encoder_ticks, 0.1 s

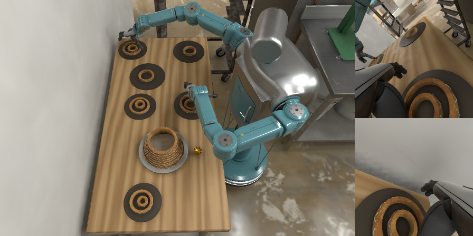R joints 109 60 -121 51 81 -45 47, 597 -642 917, 2 -1 -100, 71 -71 2, 96, tips 14 -36 107, 21 129 107, 4 130 108. L joints 95 11 -93 106 80 -50 7, 368 -118 922, 0 -2 -100, 0 100 -2, 96, tips 15 36 107, 21 -129 107, 4 -130 108. Torso joints 260. Base. Camera 679 612 1976, -16 -51 -84, -96 29 1
3288,2734,670,2631,2970,1533,2579,96,14,-36,107,21,129,107,4,130,108,3125,2170,989,3252,2957,1481,2129,96,15,36,107,21,-129,107,4,-130,108,260,0,0,2048

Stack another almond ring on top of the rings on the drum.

3288,2734,671,2630,2971,1533,2578,96,15,-37,106,21,130,107,4,131,108,3113,2172,981,3249,2945,1488,2126,96,15,31,111,21,-124,111,4,-125,112,260,0,0,2048
